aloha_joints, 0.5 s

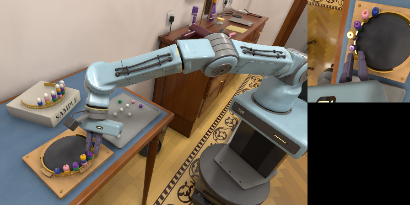R joints 7 74 -27 40 -99 -75 -62, 818 -118 829, 36 36 -86, 70 -72 -1, 12. Torso joints 477. Camera 905 257 1289, -49 -62 -61, -83 55 10
[0.129, 1.287, -0.467, 0.695, -1.730, -1.301, -1.078, 0.17, 0.477]

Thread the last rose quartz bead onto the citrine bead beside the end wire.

[0.129, 1.287, -0.467, 0.694, -1.730, -1.301, -1.078, 0.38, 0.477]
